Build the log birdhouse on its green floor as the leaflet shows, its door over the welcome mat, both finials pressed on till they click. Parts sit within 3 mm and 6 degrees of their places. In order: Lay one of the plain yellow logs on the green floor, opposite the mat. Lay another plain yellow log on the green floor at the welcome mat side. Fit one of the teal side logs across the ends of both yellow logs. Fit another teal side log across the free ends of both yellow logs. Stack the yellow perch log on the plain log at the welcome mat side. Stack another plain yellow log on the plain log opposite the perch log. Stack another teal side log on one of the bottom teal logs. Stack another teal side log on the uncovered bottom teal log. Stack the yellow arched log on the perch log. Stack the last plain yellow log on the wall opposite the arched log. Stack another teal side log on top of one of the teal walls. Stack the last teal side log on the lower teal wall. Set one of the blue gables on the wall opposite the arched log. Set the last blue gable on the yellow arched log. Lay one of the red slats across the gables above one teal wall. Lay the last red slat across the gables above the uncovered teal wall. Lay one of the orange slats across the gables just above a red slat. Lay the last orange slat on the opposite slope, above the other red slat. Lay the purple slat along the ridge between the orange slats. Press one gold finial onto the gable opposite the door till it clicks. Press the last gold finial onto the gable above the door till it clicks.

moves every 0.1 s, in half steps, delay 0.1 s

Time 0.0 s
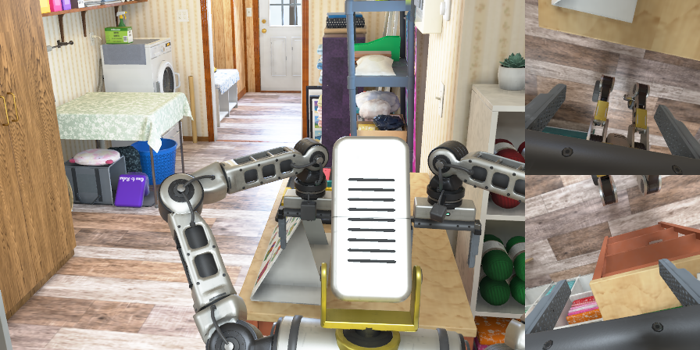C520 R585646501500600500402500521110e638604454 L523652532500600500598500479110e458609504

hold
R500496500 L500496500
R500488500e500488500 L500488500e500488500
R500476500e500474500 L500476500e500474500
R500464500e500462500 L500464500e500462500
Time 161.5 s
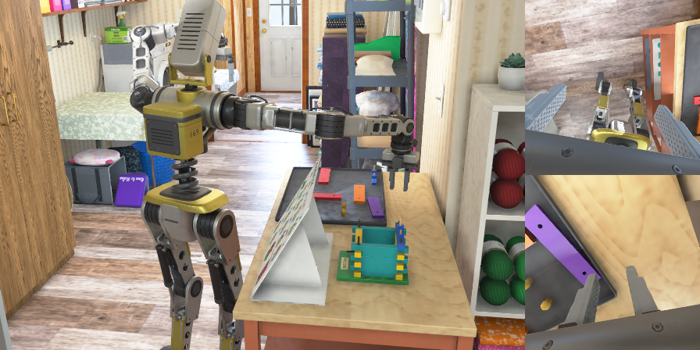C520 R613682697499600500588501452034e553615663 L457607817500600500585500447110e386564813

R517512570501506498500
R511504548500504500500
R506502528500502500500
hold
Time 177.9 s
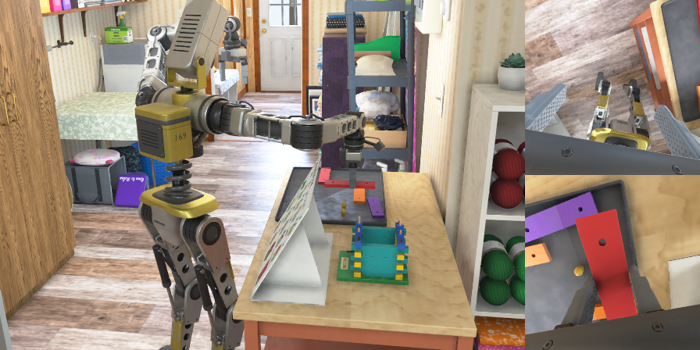C520 R574671680500600500483500401039e525612624 L472607804500600500572500431110e402564815

R523466380
R520468376
R517472375498502499500
R512478375e463496480
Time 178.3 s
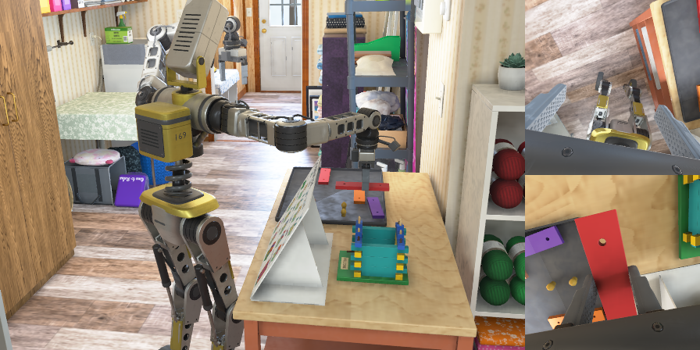C520 R578664654500600501483501401039e515610617 L472607804500600500572500431110e402564815

R508486374e470504483
R505492372
R502498373
R496502371
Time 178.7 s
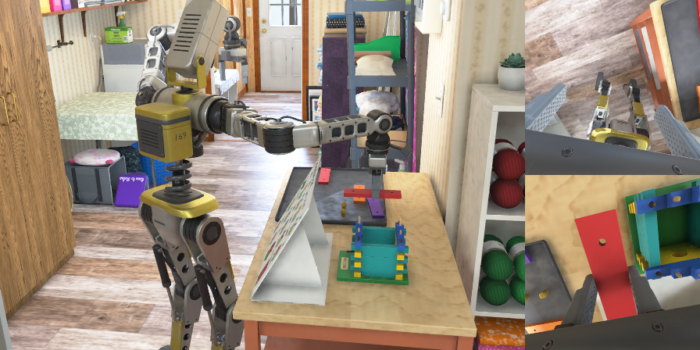C520 R580662627500600500482500402039e509610614 L472607804500600500572500431110e402564815

R494500372
R491500375498502499500
R488500391e504506502
R489500416
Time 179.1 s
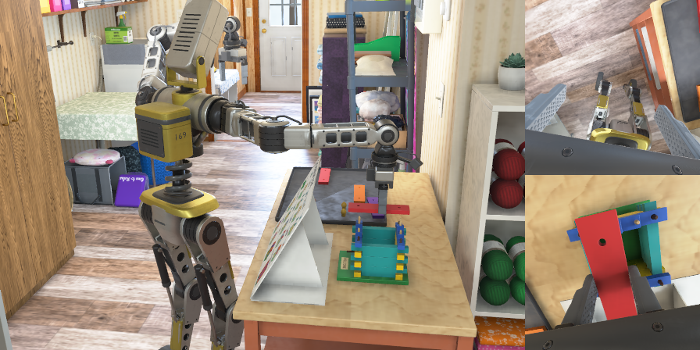C520 R578662600500600500481500402039e508609614 L472607804500600500572500431110e402564815

R493500443
R495500464
R499500482
R500500494500500500500
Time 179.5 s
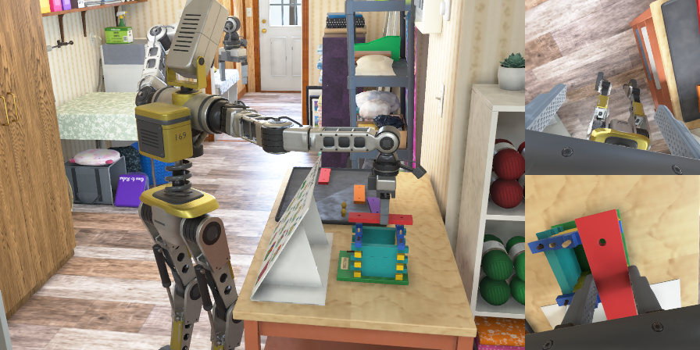C520 R577662589500600500481500402039e509610615 L472607804500600500572500431110e402564815

hold
hold
hold
hold
R500528500
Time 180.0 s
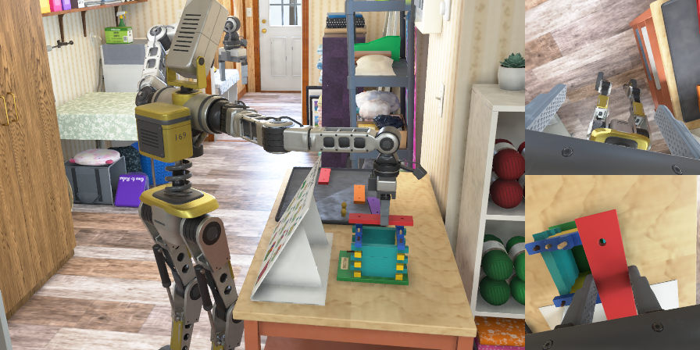C520 R577662588500600500481500402039e510610615 L472607804500600500572500431110e402564815

R502554501500498500500
R502550501
R502530501
R500526500
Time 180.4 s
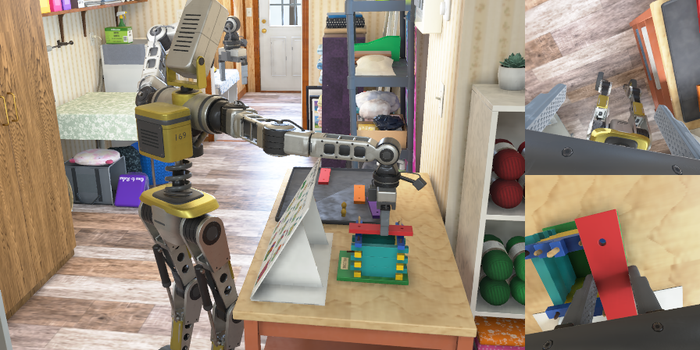C520 R577670588500600500482500402039e510612615 L472607804500600500572500431110e402564815

R500530500
R500524500
R500512500
R500504500
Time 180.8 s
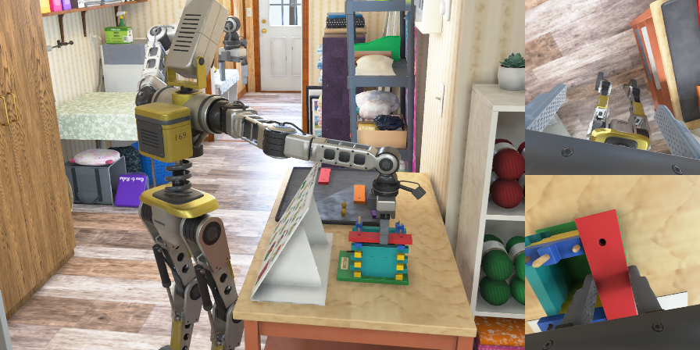C520 R577676588500600500482500402039e510613615 L472607804500600500572500431110e402564815

hold
R500500500
hold
R500500500500500500510
R500500500500500500509
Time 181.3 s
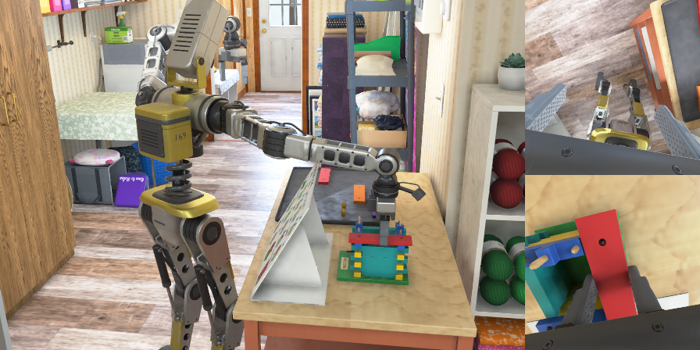C520 R577676588500600500482500402044e510613615 L472607804500600500572500431110e402564815

R500496500
R500476500
R500454504
R500440526500492500500e487486495
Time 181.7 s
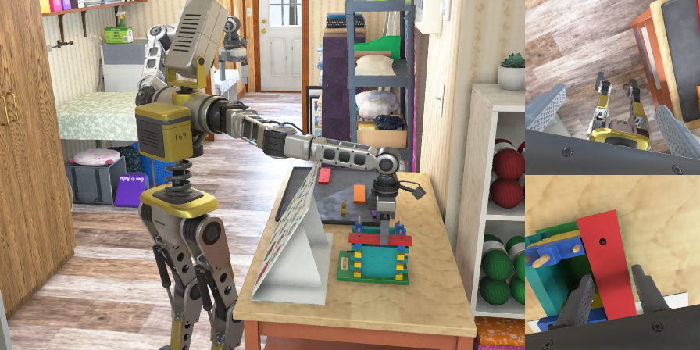C520 R577673588500600500482500402048e510612615 L472607804500600500572500431110e402564815

R501438555500482500500e481486492
R503456588500478500500e480488492
R502478616499474502508e485496494
R504494627502472501500
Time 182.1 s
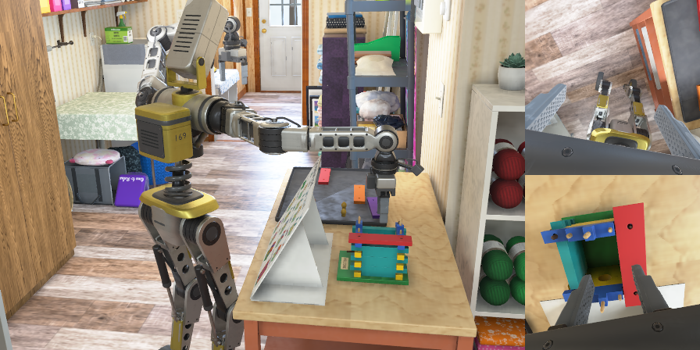C520 R577662602501600500495500400048e506610613 L472607804500600500572500431110e402564815

R504500629502472501500
R504502629502474501500
R504504629502474501500
R502508628502472501500e533510514
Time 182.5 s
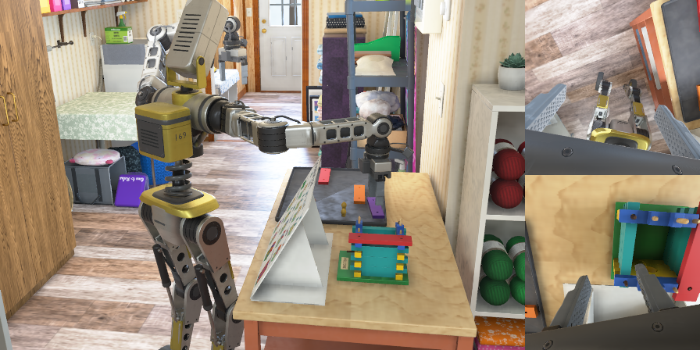C520 R578661630500600500515500401056e508609614 L472607804500600500572500431110e402564815

R499510629500472500500
R497512628500472500500
R495514628502474501500
R496516626502474501500
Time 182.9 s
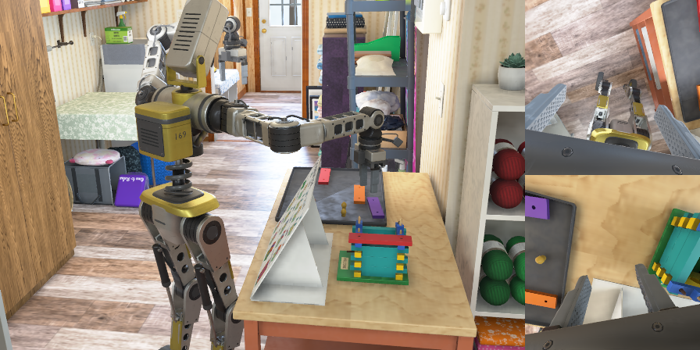C520 R578664657500600499535499406056e518610620 L472607804500600500572500431110e402564815

R494520625502472501500
R494522625500472500500
R492522624500472500500
R492522624500474500500
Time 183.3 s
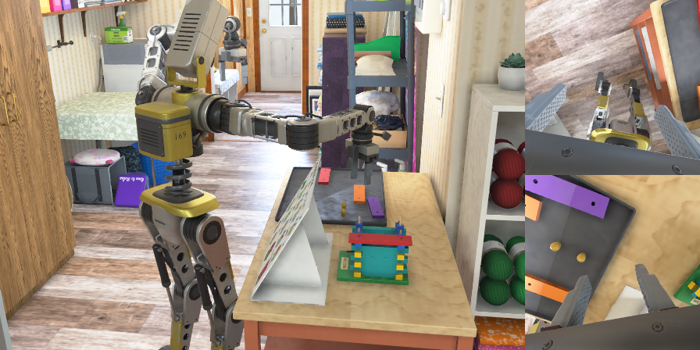C520 R576668684500600499553499415056e532612631 L472607804500600500572500431110e402564815

R491524624502474501500
R489524623502472501500
R488526625500472500500
R488524625501474498500
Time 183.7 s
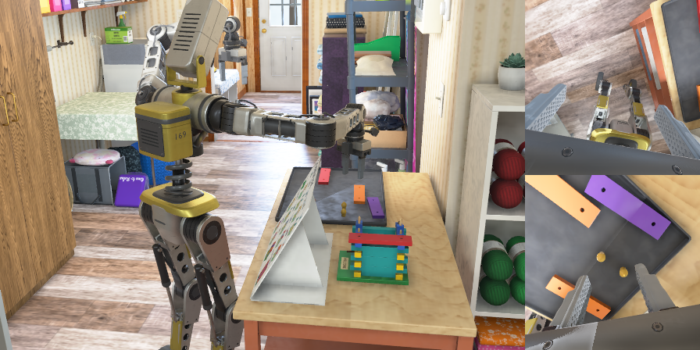C520 R574673710499600500569500428056e545617648 L472607804500600500572500431110e402564815

R486524624501474498500
R484524623502472501500e532514602
R484524623502472501500
R484520623501472498500
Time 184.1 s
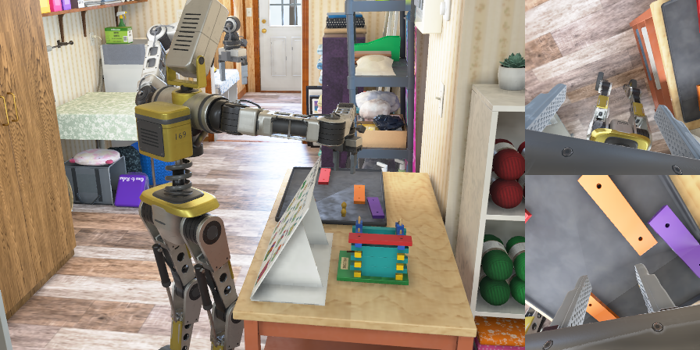C520 R571678737499600500582500443056e552621671 L472607804500600500572500431110e402564815

R482520624501474498500
R482518624500474500500
R480516624500472500500
R479516625501472498500
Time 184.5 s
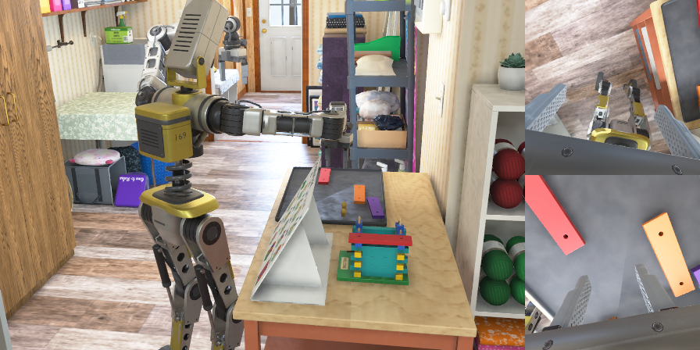C520 R567682764499600499592500461056e551624697 L472607804500600500572500431110e402564815

R479514621503474499500
R481512605503478499500
R486508583503482499500
R489504558501486498500
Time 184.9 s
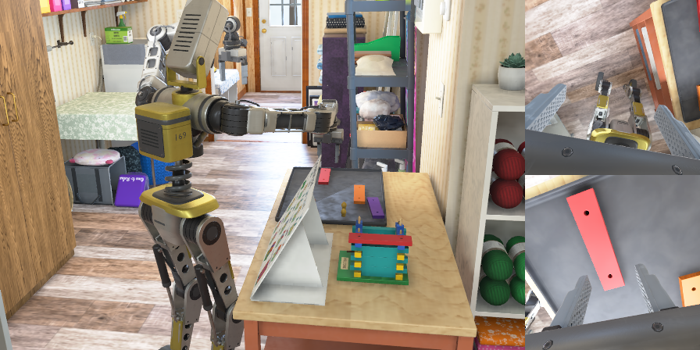C520 R562685788500600500597500478056e542625721 L472607804500600500572500431110e402564815

R494502536500492500500
R497502518500496500500
hold
hold
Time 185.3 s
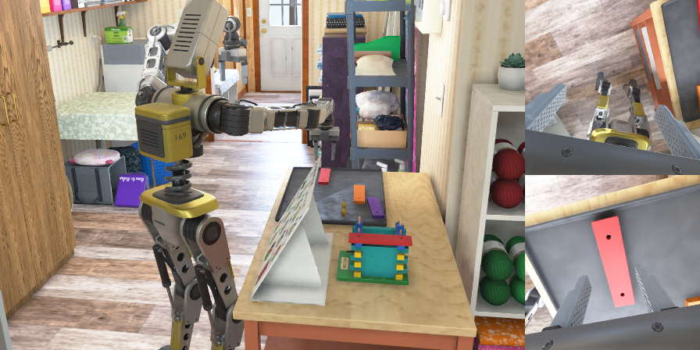C520 R561686795500600499599500483056e538624727 L472607804500600500572500431110e402564815

hold
R502524494
R502550490
R501562487500502500500
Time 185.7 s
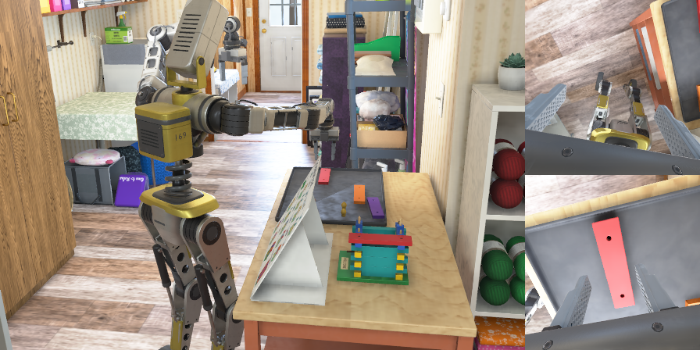C520 R561689794500600500599500483056e538627726 L472607804500600500572500431110e402564815

R501558487
R501548492
R502536496
R499522502
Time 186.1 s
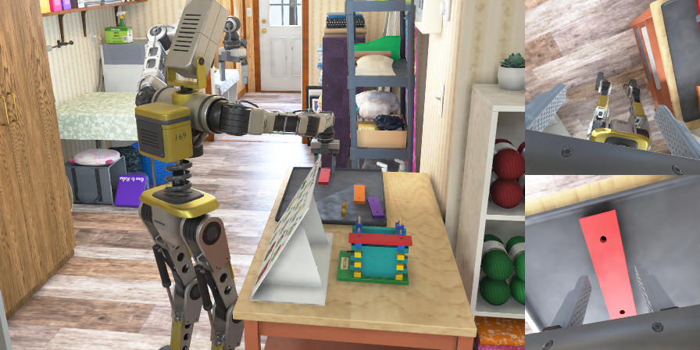C520 R561700792500600500598500483056e537632726 L472607804500600500572500431110e402564815

R500514500
R500506500
R500502500
hold
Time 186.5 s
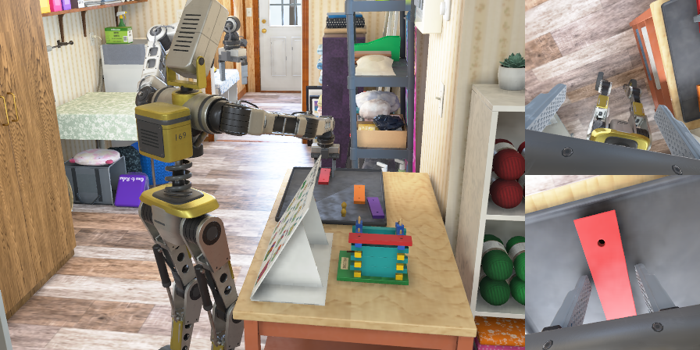C520 R562703792500600500598500483056e536633726 L472607804500600500572500431110e402564815

R500500500500500500460
R500500500500500500460
R500500500500500500460
R500500500500500500490
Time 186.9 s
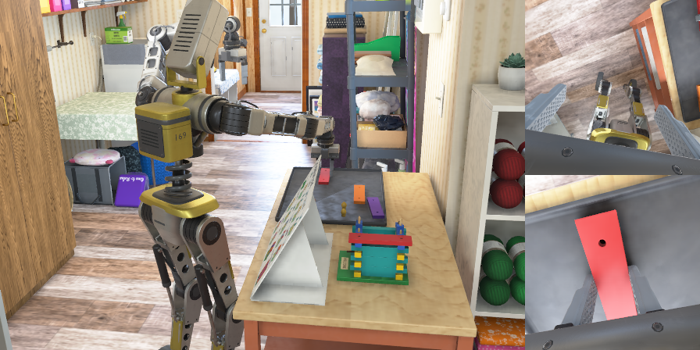C520 R561703792500600500598500483039e536633726 L472607804500600500572500431110e402564815

R500498500500500500490
R500498500500500500490
hold
R500500500
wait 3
R500476500500502500500
R500450496500506500500
R502426479500514500500
R505420457500522500500
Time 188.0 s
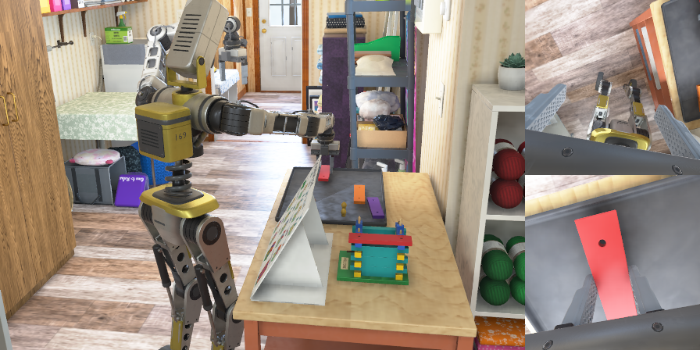C520 R561696791500600500598500479039e540629722 L472607804500600500572500431110e402564815

R510430422500528500500
R513450395499530502500
R515468379499530502500
R515478374499530502500
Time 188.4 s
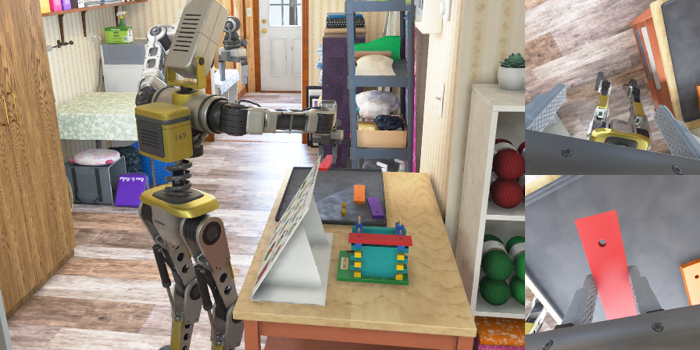C520 R564683774501600500592500460039e551623699 L472607804500600500572500431110e402564815

R514482372499532502500
R514480372499532502500
R513476373499530502500
R515472374499530502500
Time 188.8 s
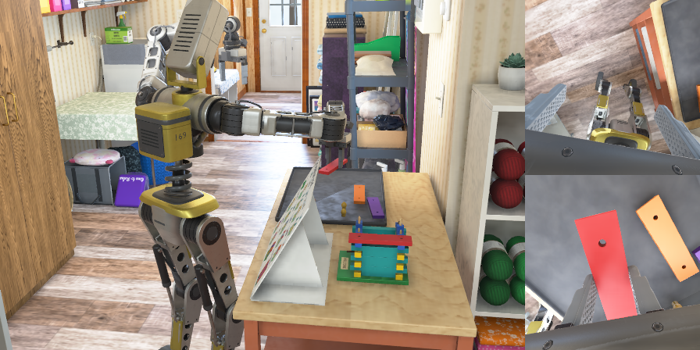C520 R567678747500600501580500441039e552621672 L472607804500600500572500431110e402564815

R515470374497532501500
R514468376497532501500
R514468376499530502500
R514468376500530500500
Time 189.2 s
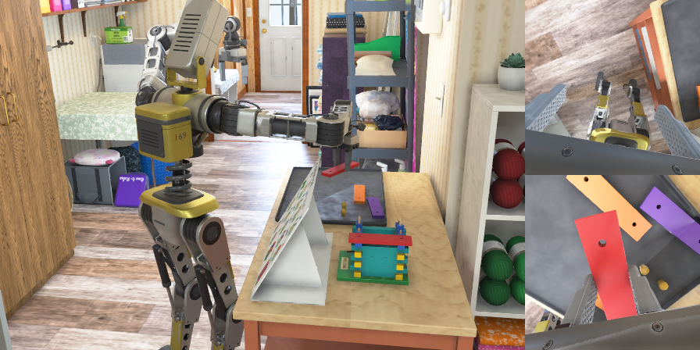C520 R570672720500600500565500424039e545617649 L472607804500600500572500431110e402564815

R514470376500530500500
R514472376499530502500
R514474376497530501500
R515478374498532499500
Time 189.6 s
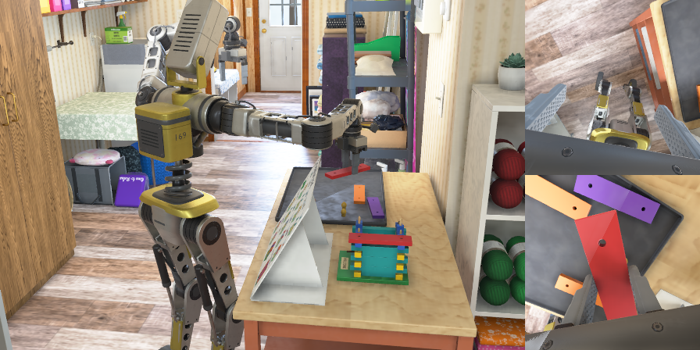C520 R573665694500600501547501411039e532613631 L472607804500600500572500431110e402564815

R515482374500532500500e435492441
R515486374500530500500e440498452
R515492374500530500500e441498459
R515496374498530499500e450494469
